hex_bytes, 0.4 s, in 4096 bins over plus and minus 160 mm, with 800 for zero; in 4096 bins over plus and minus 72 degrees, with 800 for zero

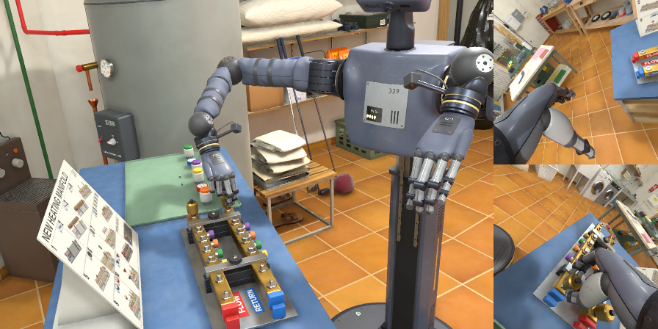R -101 584 1194, 0 100 0, 45 0 -89, 27, tips 15 24 124, 24 66 125, 6 66 125, -10 41 66, -21 39 60. L 291 375 738, 0 100 0, 70 0 71, 96, tips 15 12 123, 21 -106 124, 4 -106 125, -13 -107 122, -28 -104 102. Base. Camera 682, -3 38 93, 100 8 0

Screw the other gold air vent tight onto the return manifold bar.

7FD7F980880980D94DE778198EE7B67E97A17DE8007A47D38008007D97FC8007E6800800800800800800000800800800800800800800800800800800800800800800800800800
